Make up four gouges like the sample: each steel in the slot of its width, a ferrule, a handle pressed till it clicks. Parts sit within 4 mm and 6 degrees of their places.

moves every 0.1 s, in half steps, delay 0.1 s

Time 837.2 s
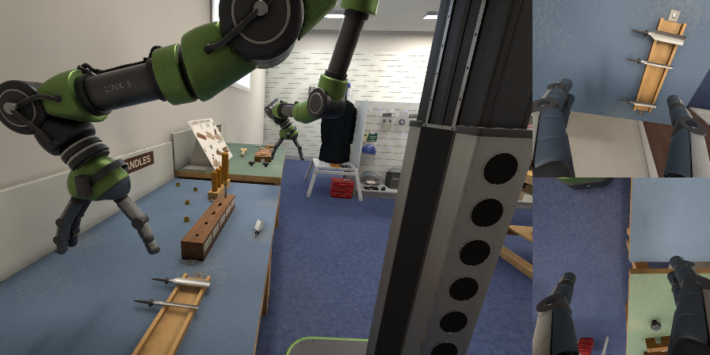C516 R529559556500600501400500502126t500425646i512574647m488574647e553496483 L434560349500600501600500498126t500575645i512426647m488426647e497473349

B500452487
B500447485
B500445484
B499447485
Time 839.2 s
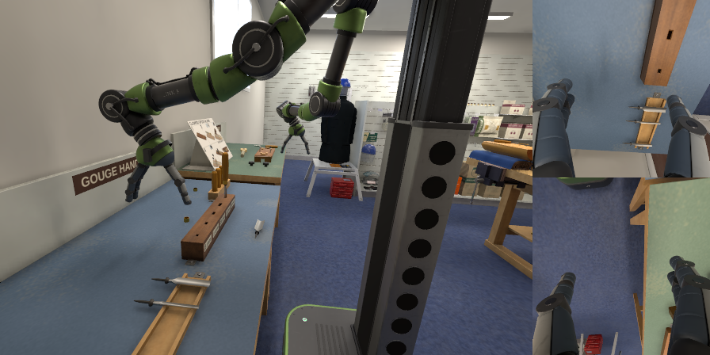C516 R543560601500600500401500510126t500425646i512574647m488574647e561496525 L432560402500600500600500490126t500575645i512426647m488426647e495473396

hold
hold
hold
hold
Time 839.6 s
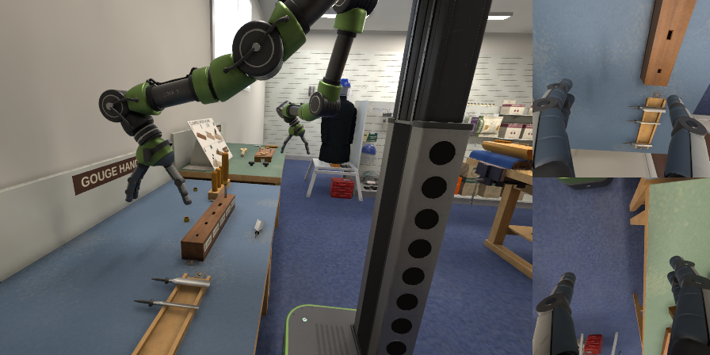C516 R543560601500600500401500510126t500425646i512574647m488574647e561496525 L432559403500600500600500490126t500575645i512426647m488426647e495473396

hold
hold
hold
L507502487500488500500t500491500i500509500m500509500
L509508474500478500500t500488500i500512500m500512500
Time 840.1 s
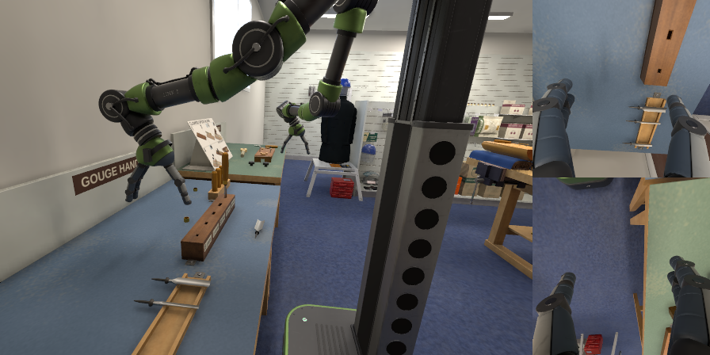C516 R543560601500600500401500510126t500425646i512574647m488574647e561496525 L432560402500600500600500491126t500574646i512428647m488428647e496473396

L512512459500464500500t500489500i500511500m500511500
L514516449502458501500t500489499i500511499m500511499
L515516444502452501500t500489500i500511500m500511500
L518518444502450501500t500489500i500511500m500511500
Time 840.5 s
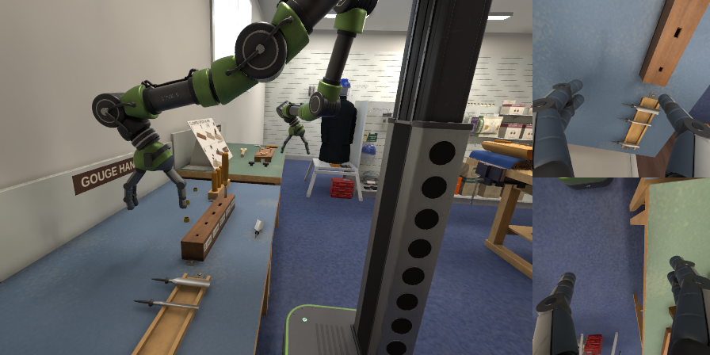C516 R543560601500600500401500510126t500425646i512574647m488574647e561496525 L434562395500600500599500513098t500558646i512443647m488443647e498475391

L515516444500450500500t500488500i500512500m500512500
L517518446500450500500t500488500i500512500m500512500
L517516446500452500500t500489500i500512500m500512500
L517516446500452503500t500488500i500512500m500512500
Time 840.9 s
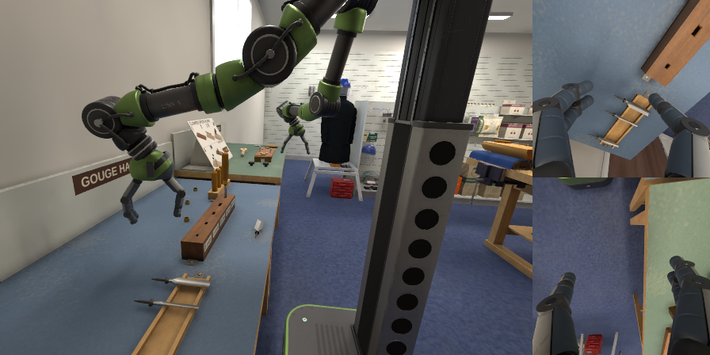C516 R543560601500600500401500510126t500425646i512574647m488574647e561496525 L436565386500600500591500541071t500544646i512457647m488457647e501478385

L518516447502452501500t500488500i500512500m500512500
L517514446500450500500t500499500i500501500m500501500
L517514446500450500500t500491498i500507499m500507499
L517514446500450500500t500496500i500503500m500503500
